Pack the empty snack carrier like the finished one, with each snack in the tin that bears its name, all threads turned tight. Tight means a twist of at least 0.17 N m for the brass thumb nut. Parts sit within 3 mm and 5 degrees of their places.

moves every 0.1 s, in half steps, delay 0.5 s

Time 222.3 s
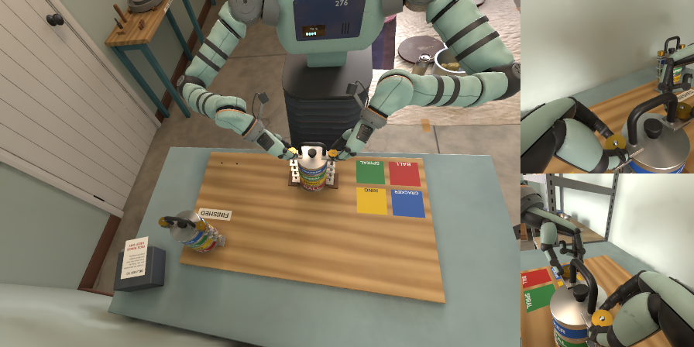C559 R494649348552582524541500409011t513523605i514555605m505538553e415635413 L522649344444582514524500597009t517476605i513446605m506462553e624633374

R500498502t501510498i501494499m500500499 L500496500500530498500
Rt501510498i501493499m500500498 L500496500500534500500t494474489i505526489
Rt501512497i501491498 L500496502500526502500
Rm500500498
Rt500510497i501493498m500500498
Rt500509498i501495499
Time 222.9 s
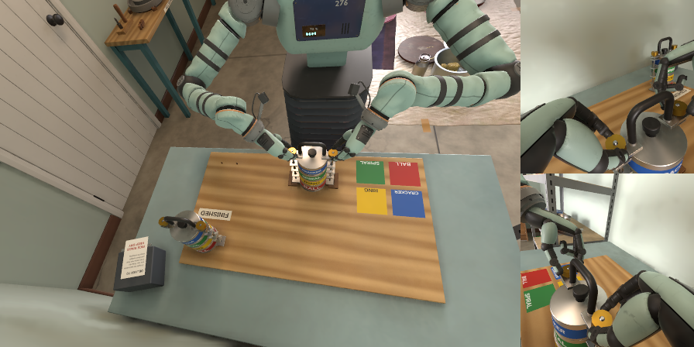C559 R494649348552582524541500409011t512522604i513555605m506537558e415635413 L522649344446582518532500595009t516476605i513446605m506462553e624632374

Rt499506499i500497500m500501498 Lt493474489i505526489
Rt500505499i500498500m500501500 L500498502502512498500
Rt500504499i500499500m500500501 L500498502502524498500
Rt500503499m500500503 L500496500500532500500
Rt500502499i500500499m500499503 L498496500500538500500t493475489
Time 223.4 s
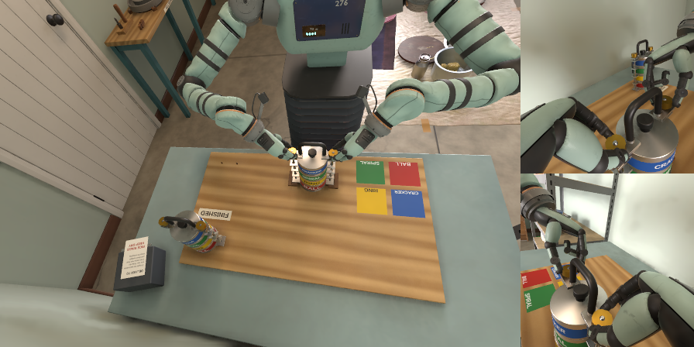C559 R494649348552582524541500409010t513523604i513554605m506537554e415635413 L522649343449582526547501588009t516476605i513446605m506462553e626629374

Rm500500503 L496498502500528500500t500478491i504523490
Rt500502500i500501500m500500506 Lt505485495i504520491
Rt498505500 L498496508500504500500t503515507i498492503m500500502
Rt497506500 Lt503515507i498490504m500501507
Rt496508499 Li498489503
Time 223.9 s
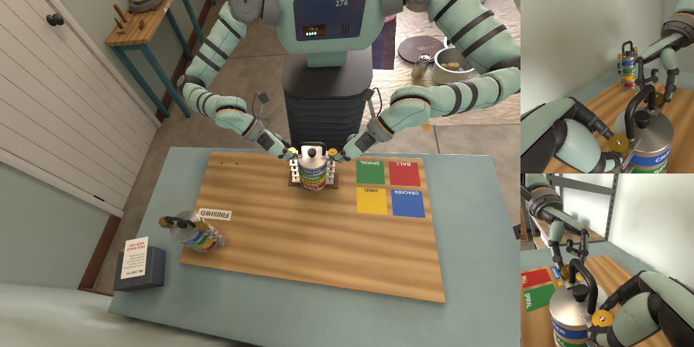C559 R494649348552582524541500409011t513522605i513555605m506537555e415635413 L523649343454582534559500581007t509474604i513447605m506462553e625627373

Rt496509498m500500501 Lt505514505i499496501
Rt495510498 Lt507516505
Rt495511497 L500500506t508519505i501502499m499500502
Rt495512497 Lt509521506i500502500
Rt495513497 Lt510523506i500501500
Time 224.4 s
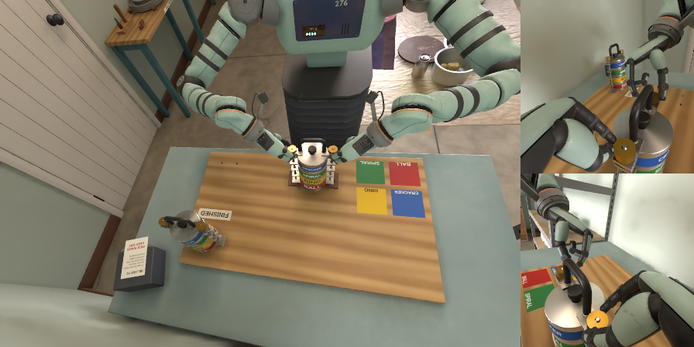C559 R494649349552582524541500409017t515517606i513556605m506537561e415635413 L522649343458582539569501572000t507461600i513449605m506463557e624626371

R500496502t495514497 L500496504500500500500t511524505m500500502
R500496502t494516496 Lt512525505
Rt495516496 L500498508t512525504
Rt495517496 Lt512525504
Rt495518495 Lt512526503
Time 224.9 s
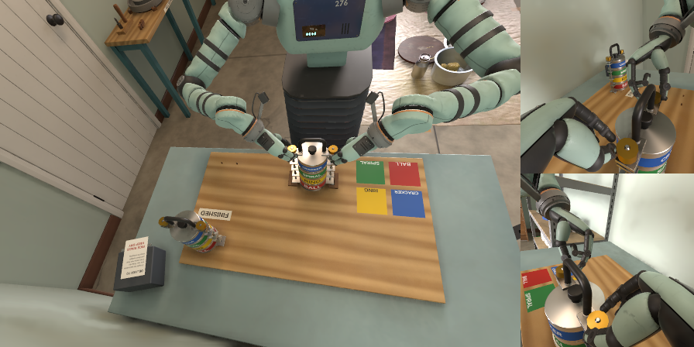C559 R494649349552582524541501409016t515517605i513556605m506537562e415635413 L522649342458582539569501572000t509463601i513448606m505463561e624626371

Rt495519495 Lt513527503
Rt495520495 Lt513528503
Lt513528503
Rt495521494 Lt513529502
Rt495522494 Lt514530502
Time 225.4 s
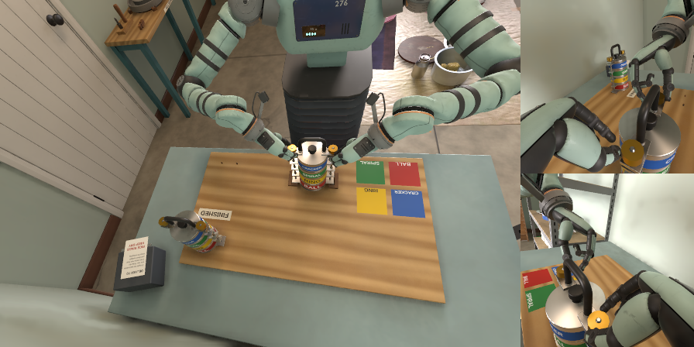C559 R494649349552582524541501409016t513518605i513556605m506537562e415635413 L522649341458582539569502572000t511468603i513448606m505463562e624626371

Rt495523493
Rt495524493 Lt514531502
Lt514532502
Rt495525492 Lt515532501
Rt495525492 Lt515533501
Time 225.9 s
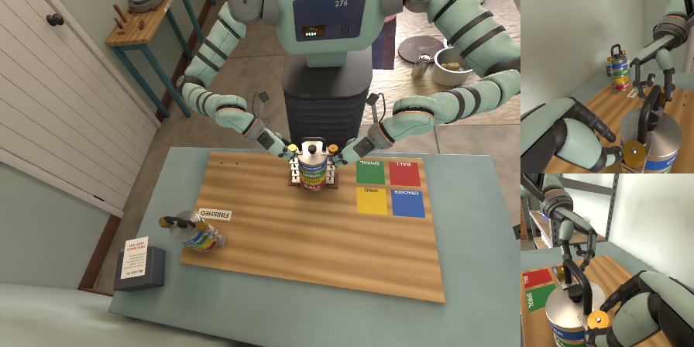C559 R494649349552582524541501409015t513518605i513556605m506537562e415635414 L522649341458582538569502572000t512469603i513448606m505463562e624626371

Rt495526491 L500500512
Rt496527491 L500498508t515533501
L500498504t514533500
Rt497527490 L500498502
Rt497527490 L502498502
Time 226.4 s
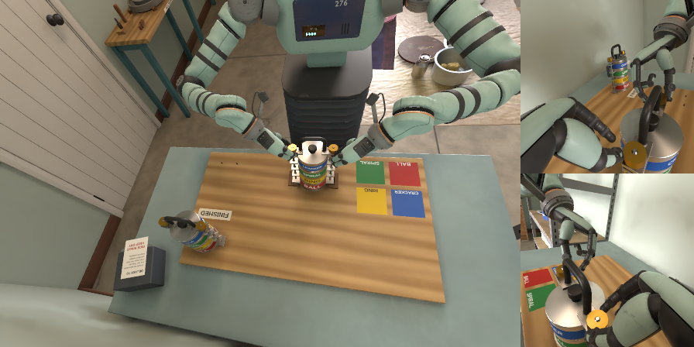C559 R494649350552582524541501409015t513519605i513556605m506537562e415635414 L522649341458582538569502572002t512470604i513448606m505463562e623626371

L502498502t512526500
L502500496t502501501
Rt502514494i501491499 L502496492t492479501
Rt502511496i500489499 L506488490t489473500
Rt503509497i501487498 L510480490t493491500i500495500
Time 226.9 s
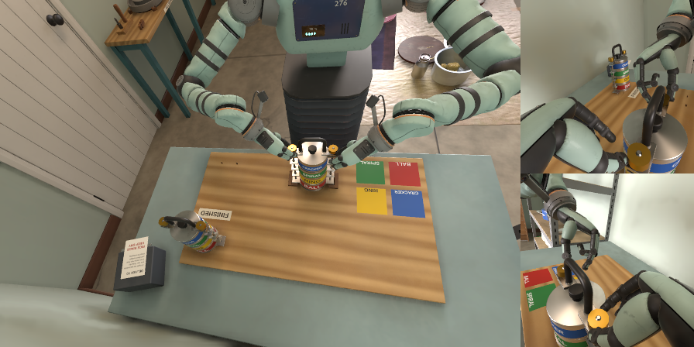C559 R493649350552582524541501409010t509524604i513556605m506537562e415635414 L522649339458582539569502572015t513483605i513448606m505463562e623626370

Rt503508498i501485498 L512478494t495509499i500497499
Rt504506498i502484497 L512480498t498498498i500492500
Rt505506498i502485497 L510484504t499498498i500492500
Rt506506499i502485497 L506488510
Rt507506499i502486497 L506490514
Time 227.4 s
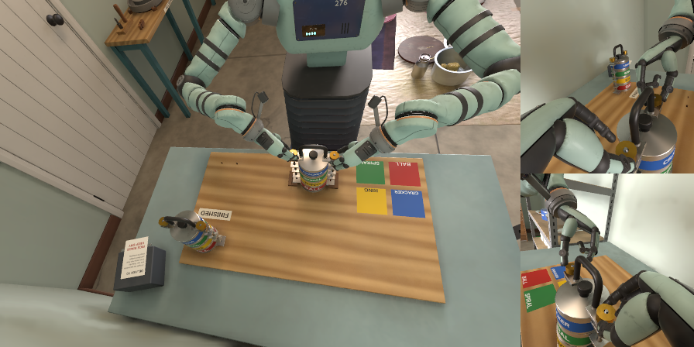C559 R494649349552582524541500409004t507534601i512564606m506537562e415635413 L523647338458582539569501572016t516484606i513448606m505463562e622625370

L506490514
Rt506507498i502487496 L506490514
Rt506507498i502487496 L506490516
Rt506507498 L504492512
hold
